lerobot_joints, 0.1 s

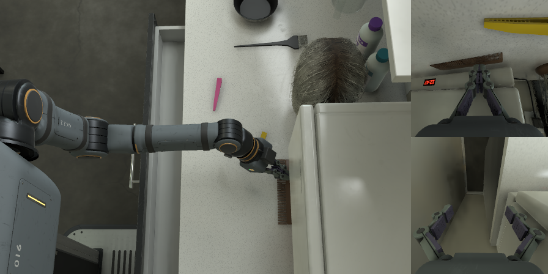R joints 49 0 47 0 -95 0, 641 -217 105, 0 0 -100, 0 100 0, 106. L joints 7 8 86 23 -55 -23, 600 220 30, 61 -20 -76, 31 95 0, 0. Torso joints 896. Camera 483 -124 1311, -6 33 -94, 100 1 -7
{"right_j1.pos": 48.8, "right_j2.pos": 0.0, "right_j3.pos": 46.5, "right_j4.pos": -0.1, "right_j5.pos": -95.2, "right_j6.pos": 0.0, "right_grip.pos": 100, "left_j1.pos": 6.6, "left_j2.pos": 8.1, "left_j3.pos": 86.3, "left_j4.pos": 22.7, "left_j5.pos": -55.0, "left_j6.pos": -22.8, "left_grip.pos": 0, "t1.pos": 896.0}

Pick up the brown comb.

{"right_j1.pos": 48.8, "right_j2.pos": 0.0, "right_j3.pos": 46.6, "right_j4.pos": -0.1, "right_j5.pos": -95.3, "right_j6.pos": 0.0, "right_grip.pos": 100, "left_j1.pos": 6.6, "left_j2.pos": 7.9, "left_j3.pos": 85.0, "left_j4.pos": 22.8, "left_j5.pos": -53.8, "left_j6.pos": -23.4, "left_grip.pos": 0, "t1.pos": 896.0}
